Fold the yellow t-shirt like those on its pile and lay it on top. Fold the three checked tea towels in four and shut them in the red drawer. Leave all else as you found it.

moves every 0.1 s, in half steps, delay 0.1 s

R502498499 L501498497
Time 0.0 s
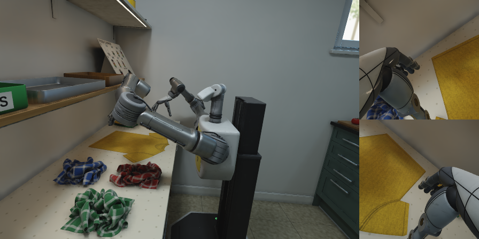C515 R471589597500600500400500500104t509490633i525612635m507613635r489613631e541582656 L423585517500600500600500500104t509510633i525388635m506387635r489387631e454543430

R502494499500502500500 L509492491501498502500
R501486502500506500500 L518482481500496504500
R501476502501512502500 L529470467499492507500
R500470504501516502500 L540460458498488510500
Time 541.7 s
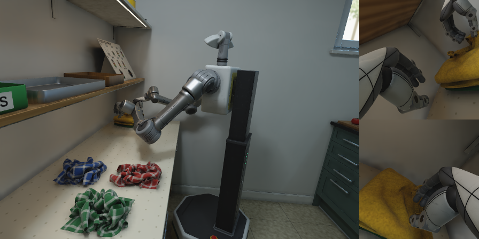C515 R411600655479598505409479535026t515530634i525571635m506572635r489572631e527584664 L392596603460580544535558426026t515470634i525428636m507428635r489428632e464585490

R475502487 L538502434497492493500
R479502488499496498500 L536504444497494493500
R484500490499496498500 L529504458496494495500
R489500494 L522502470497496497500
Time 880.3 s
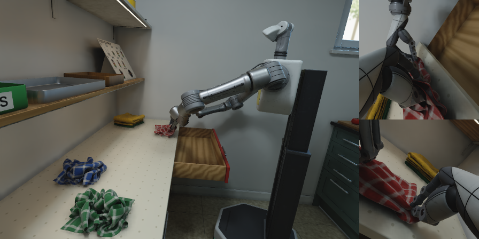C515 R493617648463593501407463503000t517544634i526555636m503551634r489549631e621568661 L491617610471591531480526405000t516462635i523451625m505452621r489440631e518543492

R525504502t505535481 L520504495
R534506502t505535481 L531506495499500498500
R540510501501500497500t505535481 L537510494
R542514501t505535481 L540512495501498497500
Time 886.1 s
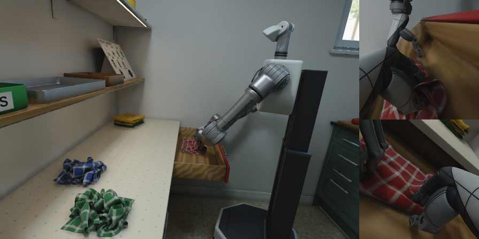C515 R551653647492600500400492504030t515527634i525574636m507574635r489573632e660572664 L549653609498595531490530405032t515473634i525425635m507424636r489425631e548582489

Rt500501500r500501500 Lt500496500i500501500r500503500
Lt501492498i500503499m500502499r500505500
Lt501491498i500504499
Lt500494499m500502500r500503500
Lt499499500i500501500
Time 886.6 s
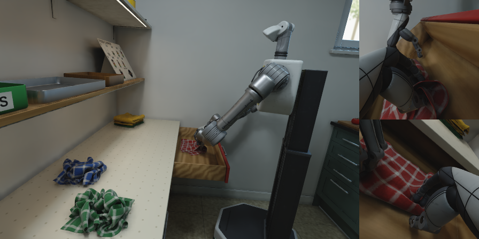C515 R551653647492600500400492504030t515528634i525574635m506574635r489575632e660572664 L549653609498595531490530405022t516466633i525429635m506427634r489430631e548582489

Lt499502501r500501500
Lt499503501r500502500
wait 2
Lt499502500
hold
Li500499500
Li500499501
hold
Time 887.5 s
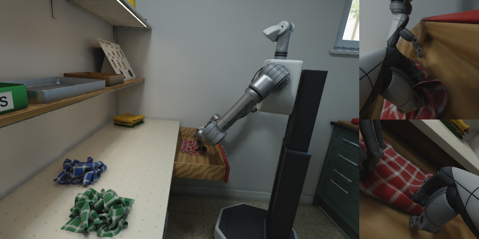C515 R551653647492600500400492504030t515528634i525574635m506574635r489575632e660572664 L549653609498595531490530405024t515469634i525428635m506428635r489433631e548582489

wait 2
R502492499 L499498489
R502484499 L499498478
R501474497 L499494470
R501468497 L499492463
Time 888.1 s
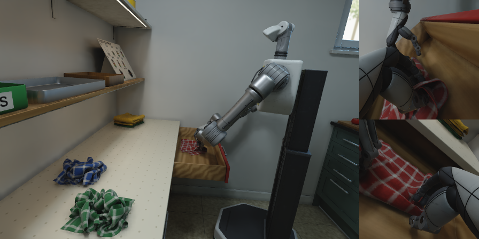C515 R551651647492600500400492504030t515528634i525574635m506574635r489575632e660571665 L549653606498595531490530405024t515469634i525428636m506428635r489433631e547582487

R501462497 L499490459
R501460497 L498488457
R501456497e497472521 L501480458
R500454500e496470524 L501474460
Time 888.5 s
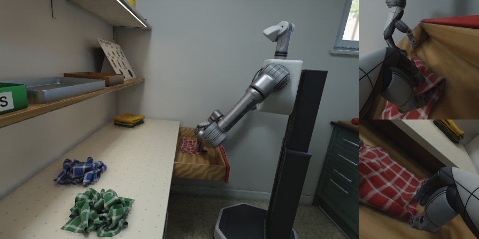C515 R551643647492600500400492504030t515528634i525574635m506574635r489575632e661567668 L549651598498595531490530405024t515469634i525428636m506428635r489433631e546581478

R499456498e498474519 L499472465499498498500t499503501i500498500m500499501r500493500
R501460497e499476516 L498470468499496498500t499504501m500498501
R501462497501500502500e500478515 L499468470499490498500
R501462497e500482513 L500468471497484499500m500499500
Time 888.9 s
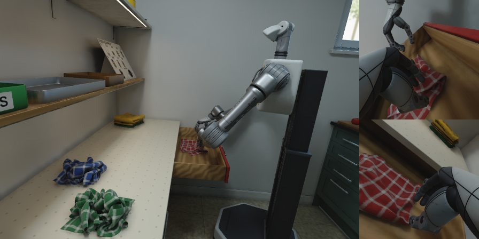C515 R551634648492600500400492504030t515528634i525574635m506574635r489575632e661561672 L548644591497595530493530405028t515472634i525427636m506427636r489427631e544578469

R498462496501500502500e499484512 L498466472497482497500
R498462495499500503500 L499464474497480497500e512502473
R495464494499500503500 L497464475497480497500
R496466495501498502500 L498464477497482497500
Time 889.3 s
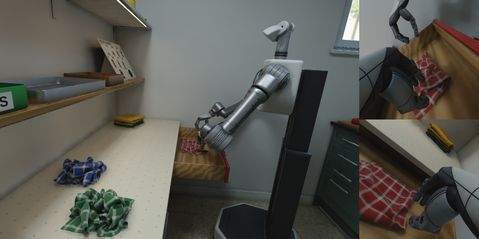C515 R551626647490600500401490504030t515528634i525574635m506574635r489575632e662558674 L548637585495596527507527404030t515473635i525427636m506426636r489426631e548579462

R496468495501498502500 L498462477497482499500
R494468492501500502500 L496460477497482499500
R492468493501500502500 L497458479497482497500
R492468493499500503500 L496456482497480497500
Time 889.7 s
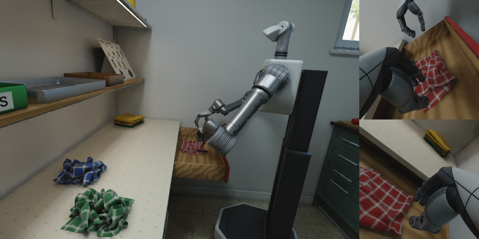C515 R549620646489599501401489504030t515528634i525574635m506574635r489575632e661555676 L547629580494597524520525405030t515473635i525427636m506426636r489426631e551580457

R491470491499500503500 L497456484497482499500
R491472491501500502500 L497454484497482499500
R491476491501500502500 L496458486497484497500
R493480490 L496462491497486499500
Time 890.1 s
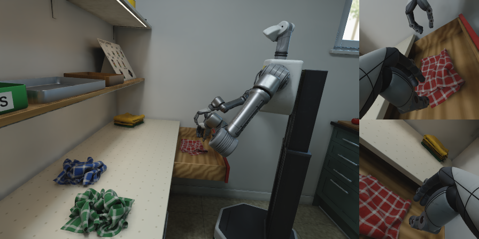C515 R547614645487599501401487504030t515528634i525574635m506574635r489575632e659553677 L546619577492597521534523409030t515473635i525426636m506426636r489426631e552581455

R494484492501500502500 L498470495497488499500
R496490495501500502500 L500478496497492499500
R499494498 L501488497
hold
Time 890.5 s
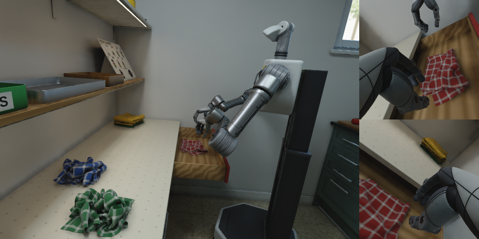C515 R546611643486599501401486504030t515528634i525574635m506574635r489575632e658553677 L545614576492598519541521411030t515473635i525426636m506426636r489426631e552581456

hold
R501498497
R500498496t500498500i500502500m500502500r500502500 L498498496i500499500r500499500
R494492492t499496500i500504500m500504500r500504500 L487492491500496500500t499504500i500496500m500496500r500496500
R490484487500502500500 L475484483500490500500e488488492
R484478479500504500500 L461478472497484499500
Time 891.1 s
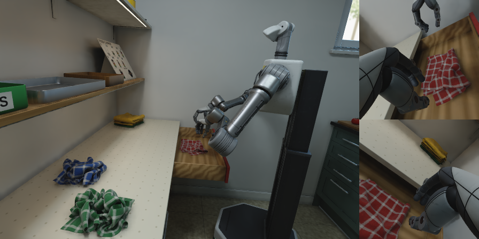C515 R545611643486599501401486504034t514526634i525576635m506576635r489576632e658553677 L544613575492598519542520412032t515473635i525425636m506425636r489424631e552581456

R479474472499506498500 L449472464497482497500
R473470470501506497500 L440468459497480497500
R473468469501506497500 L434466456497476499500
R472466467499506498500e450502496 L434464456497476499500
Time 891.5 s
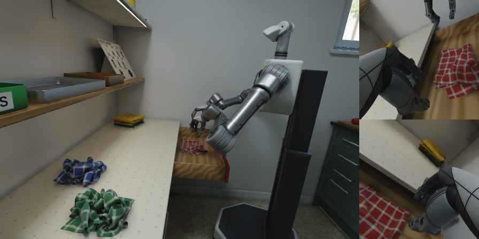C515 R540606638487599501401487508038t514524634i525578635m506578635r489578632e651555677 L533608568491598516554518418038t514476635i525423636m506422636r489422631e548576452

R473466469499506498500 L436462457497476497500
R473466469501506497500 L434462457497476497500
R473468469501506497500 L434464456497476497500e475466485
R473468469499506498500 L434464456495476498500e474464486
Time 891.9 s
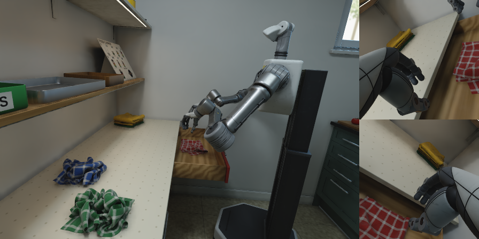C515 R534599632489599501401489512038t514524634i525578635m506578635r489578632e640555675 L518600559491599512568515428038t514476635i525423636m506422636r489422631e545571447

R473466469500506500500 L434464457496476500500e477468488
R473466469502506499500 L434464457497476499500
R474468468501506497500 L436464457497476497500
R476470471499506498500 L441466461497478497500
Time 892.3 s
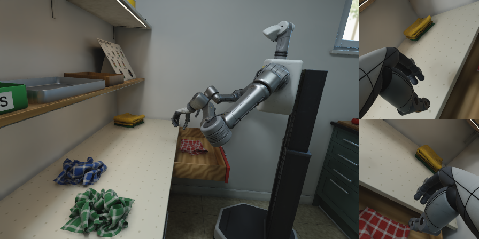C515 R528592625490599502402490517038t514524634i525578635m506578635r489578632e629557672 L504593549491599508580512441038t514476635i525423636m506422636r489422631e540564444

R478474477 L450472468497482499500
R485480482500502500500 L464478475496486502500
R492486488 L475482483498490501500
R497492493500502500500 L490490492
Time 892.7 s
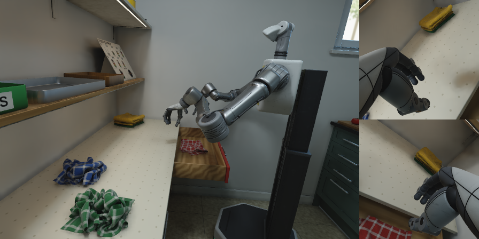C515 R523587620491600502402491520038t514524634i525578635m506578635r489578632e621557670 L492587542492600505588510453038t514476635i525423636m506422636r489422631e537559442

R499496498 L498496496
hold
hold
hold
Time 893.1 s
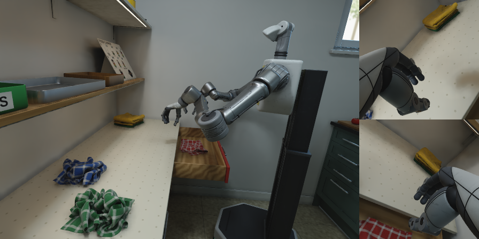C515 R522586619491600502403491521038t514524634i525578635m506578635r489578632e619557669 L490586541492600504589509455038t514476635i525423636m506422636r489422631e537558442

hold
R503498501 L503498501
hold
R503500501
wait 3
B500502501
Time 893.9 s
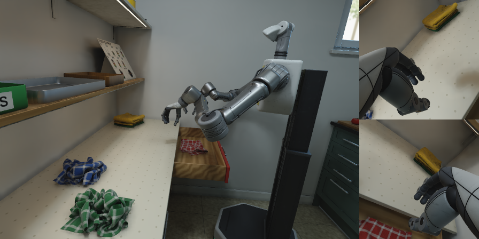C515 R522586620491600502403491521038t514524634i525578635m506578635r489578632e619557669 L490586541492600504589509455038t514476635i525423636m506422636r489422631e537558442

B499508504
B499517508
R501496493 L501500493 B498526513
B497535517
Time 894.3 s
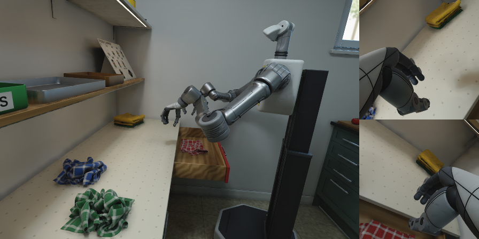C515 R520586616491600501402491520038t514524634i525578635m506578635r489578632e617557665 L490586537492600504589509456038t514476635i525423636m506422636r489422631e537558437

B496543521
L502498495500500500500 B495549524
B494555527
B494560530
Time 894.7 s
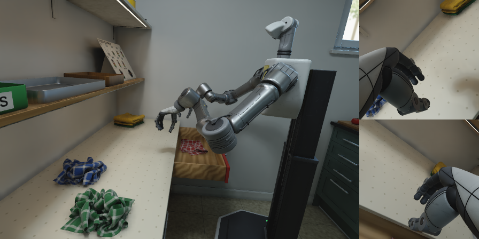C515 R509586585491600501401491513038t514524634i525578635m506578635r489578632e603557646 L484586504492600503592509462038t514476635i525423636m506422636r489422631e538558413

B494564532
B493568533
B493569534
B492570535
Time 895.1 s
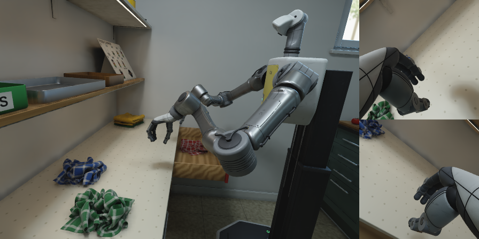C515 R497586544491600500400491503038t514524634i525578635m506578635r489578632e586556615 L480586461491600502595509471038t514476635i525423636m506422636r489422631e542558377

B492569534
B493567533
B494563532
B494559529
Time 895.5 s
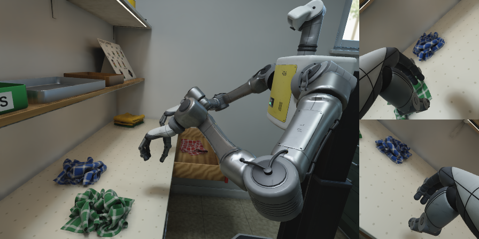C515 R489586499491600500401491493038t514524634i525578635m506578635r489578632e570556579 L480586415491600502598509481038t514476635i525423636m506422636r489422631e551558338

B495554526
B496548524
B496541520
B497532516
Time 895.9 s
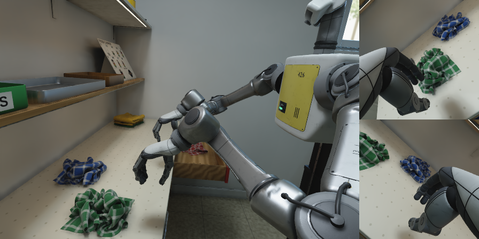C515 R485586465491600499402491485038t514524634i525578635m506578635r489578632e560556549 L484586380491600501599509489038t514476635i525423636m506422636r489422631e560558308

B498524512
B499515508
hold
hold
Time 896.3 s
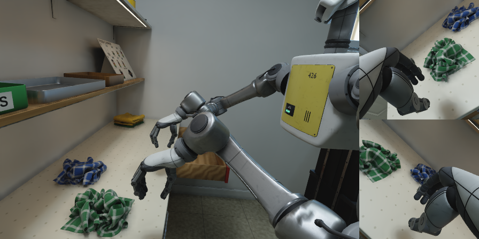C515 R485586451491600499402491482038t514524634i525578635m506578635r489578632e556556535 L486586366491600501599509492038t514476635i525423636m506422636r489422631e566558294

hold
hold
hold
hold
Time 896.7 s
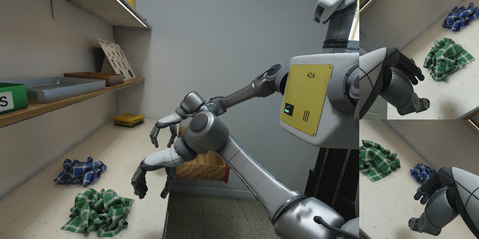C515 R485586452491600498402491482038t514524634i525578635m506578635r489578632e556557535 L486586367491600500599509492038t514476635i525423636m506422636r489422631e566558294

hold
L501498502
hold
hold
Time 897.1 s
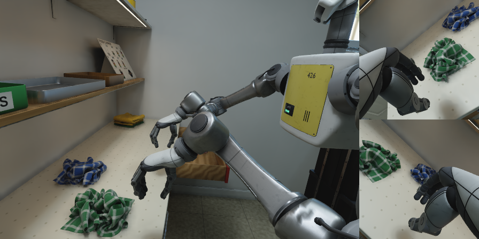C515 R485586452491600498402491482038t514524634i525578635m506578635r489578632e556557535 L486586367491600501599509492038t514476635i525423636m506422636r489422631e566558294

R494502483500502500500t500501500i500499500m500499500r500499500
R483506464500504500500 L502498499
R472512444500506500500 L500500496
R465518432499508498500 L499502494500502500500
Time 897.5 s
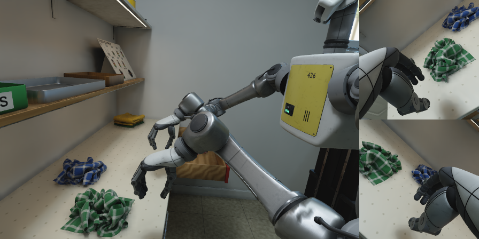C515 R482587447491600498402491484036t514524634i525577635m506577635r489578632e553558531 L486586367491600500599509492038t514476635i525423636m506422636r489422631e566558294

R462528425501510497500 L499506492499502498500
R461534423502510499500e458514413 L498506490
R458538427500510500500 L498508490502502499500
R459540433500510500500 L497508488502502499500
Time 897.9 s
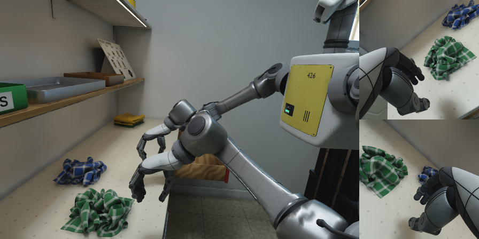C515 R473594431494600500401494491036t514525634i525577635m506577635r489578632e544562514 L485588365492600500599508491038t514476635i525423636m506422636r489422631e566557293

R461546439500510500500 L496510486
R458548442498510501500 L496512486499502498500
R459552448498510501500 L493514485
R461556454500510500500 L492516482499504498500
